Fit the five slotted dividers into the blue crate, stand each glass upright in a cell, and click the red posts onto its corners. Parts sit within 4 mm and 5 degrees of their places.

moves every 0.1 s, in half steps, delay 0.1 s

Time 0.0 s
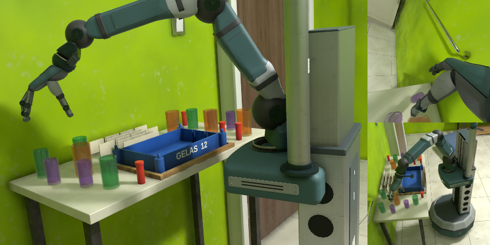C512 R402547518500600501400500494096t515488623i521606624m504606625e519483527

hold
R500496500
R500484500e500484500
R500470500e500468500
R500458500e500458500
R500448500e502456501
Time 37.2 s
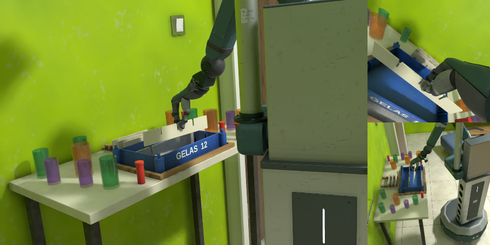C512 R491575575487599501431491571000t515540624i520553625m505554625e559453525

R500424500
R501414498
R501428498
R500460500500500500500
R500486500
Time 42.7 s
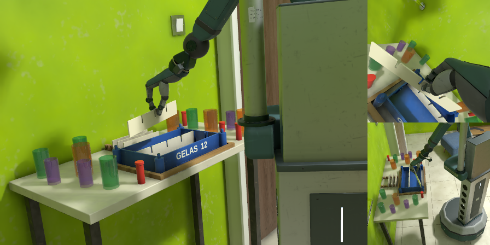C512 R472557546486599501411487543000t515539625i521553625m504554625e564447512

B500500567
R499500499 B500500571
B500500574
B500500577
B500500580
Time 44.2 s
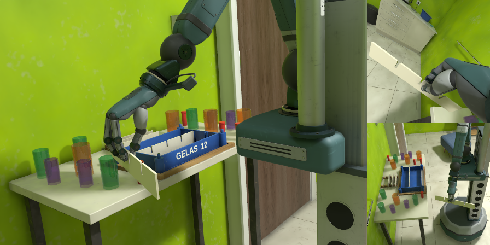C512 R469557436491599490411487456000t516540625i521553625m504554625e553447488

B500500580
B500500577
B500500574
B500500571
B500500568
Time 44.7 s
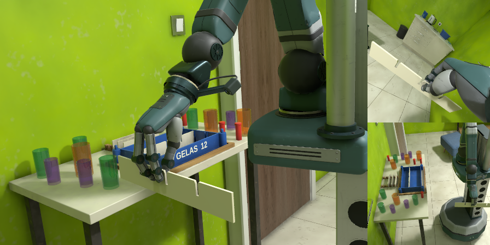C512 R488557406494599488427487433000t516540624i521553625m504554625e554447479

B500500563
B500500559
B500500554
B500500549
B500500543
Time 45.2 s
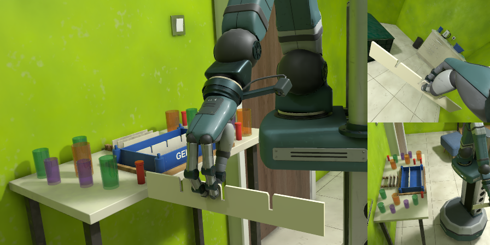C512 R508557387497599487443487419000t516540624i521553625m504554625e557447473

R499498502 B500500538
B500500533
B500500527
B500500521
B500500515
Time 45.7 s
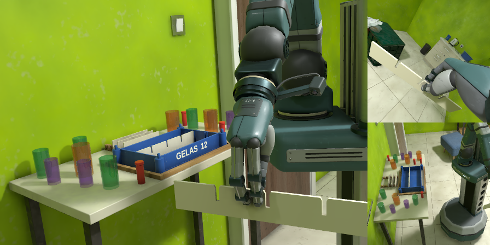C512 R520557379498599486453487413000t516540624i521553625m504554625e559447470

R499500502 B500500509
B500500502
B499500495
B498500487
B497500478
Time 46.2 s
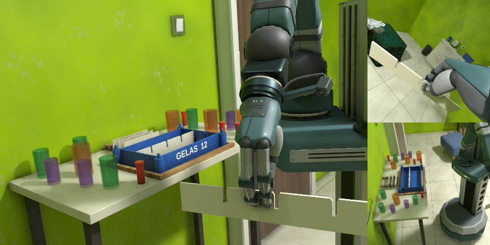C512 R521557379498599486453487413000t516540624i521553625m504554625e559447470

B496500470
R499500502 B494500463
B493500456
R500500500500500500500 B492500449
R499500502 B492500443
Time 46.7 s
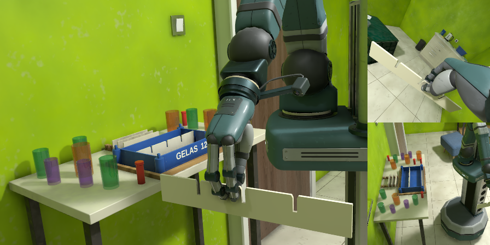C512 R509557389496599487441487421000t516540624i521553625m504554625e560447473

B491500437
B490501432
B489501427
B488501424
B488501422
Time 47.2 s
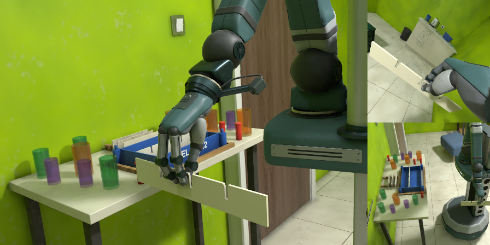C512 R491557410493599488422487439000t516540624i521553625m504554625e562447478

B487501419
R499498502 B487501417
B487501416
Rt504518493i499487494m500496498 B488501416
B488501416
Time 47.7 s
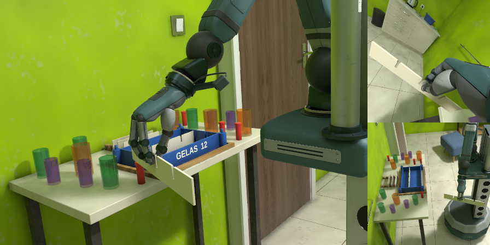C512 R478557440489599491407487466000t516540624i521553625m504554625e566447483

B488501418
B488501421
B488501425
B489501428
R500500500 B490501432
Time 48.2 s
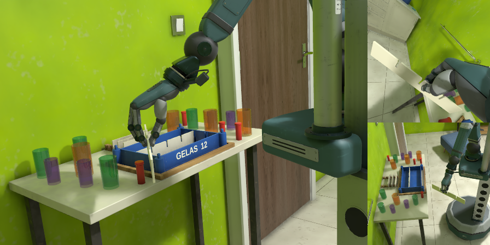C512 R474557468487599494401487491000t516539625i520553625m504554625e571447486

B490501438
B491501444
B492501450
R500500500 B494500457
B495500464
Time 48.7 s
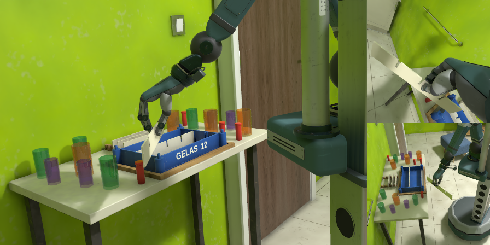C512 R477557492486599497402487514000t516539625i520553625m504554625e576447488

B496500471
B496500478
B498500486
R501498497 B499500493
B500500490
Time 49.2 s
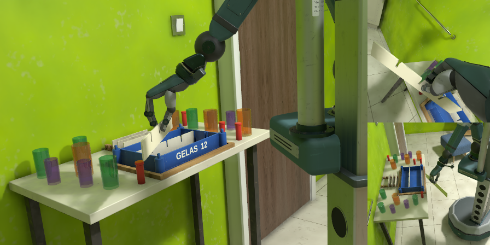C512 R479557499486599498403487521000t516539625i520553625m504554625e577447488

R500500500 B500500477
B500500460
B500500446
R501500502 B500500436
B500500431
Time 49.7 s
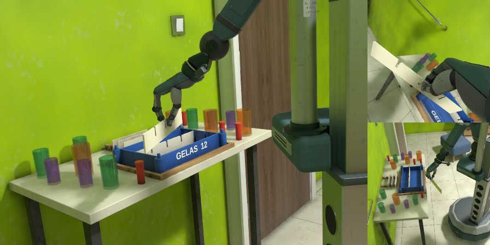C512 R485557518486599500408487536000t516539625i520553625m504554625e580447492

R501498502 B500500431
B500500436
B500500445
B500500457
B500500473
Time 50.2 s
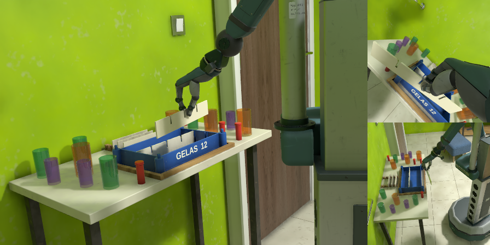C512 R499557543487599503418487555000t516539625i520553625m504554625e586447496

R500500497
hold
hold
hold
R500500500
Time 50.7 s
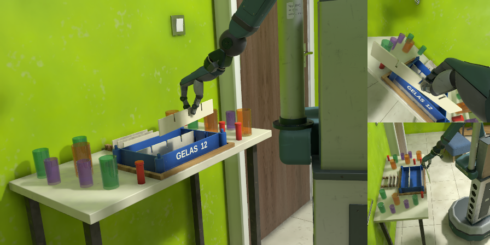C512 R500557544487599504419487557000t516539625i520553625m504554625e586447496

hold
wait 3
Rt503518493m500497499
hold
hold
hold
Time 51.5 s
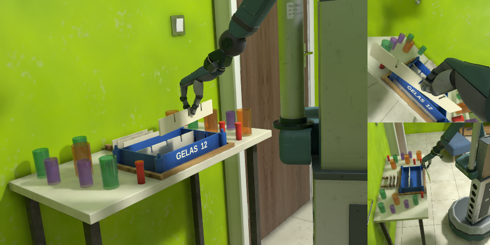C512 R500557544487599504419487557000t515539624i520553625m504554625e586447496

R493484524500504500500
R486472551500508500500
R479480578501510498500
R476496593501512498500
R474516597503512500500
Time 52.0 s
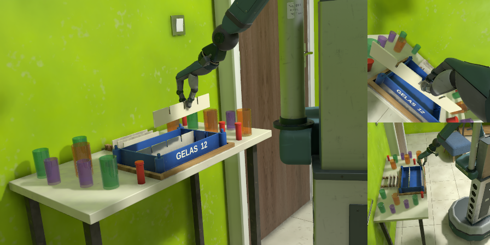C512 R496553559488599505423488562000t515539624i520553625m504554625e582449501

R478534592503510500500
R485560570503508500500
R490582546502506501500
R496580524
R501564508
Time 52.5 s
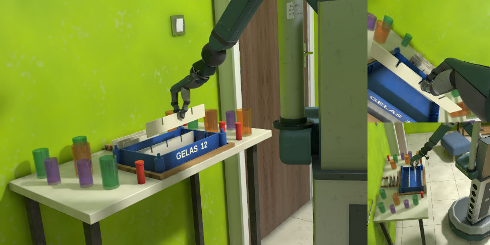C512 R491569575488599506427487567000t515539624i520553625m504554625e569459515

R503536502
hold
hold
R501498498
hold
hold
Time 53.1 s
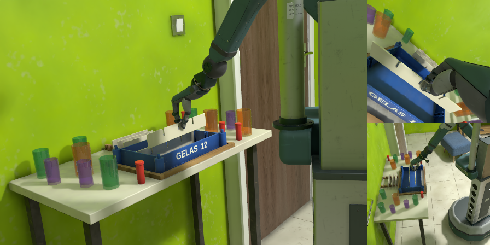C512 R492574575488599506427487567000t515539624i520553625m504554625e567461517

R498506499497502500500
R498514499496504499500
R497520500
R500522500
R500518500
R500510500
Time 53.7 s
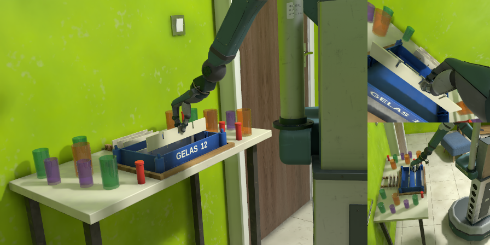C512 R491578575488599504428488568000t515539624i520553625m504554625e565463519

R500506500
hold
R501500498500500503500
R501500498502500504500
R501502498
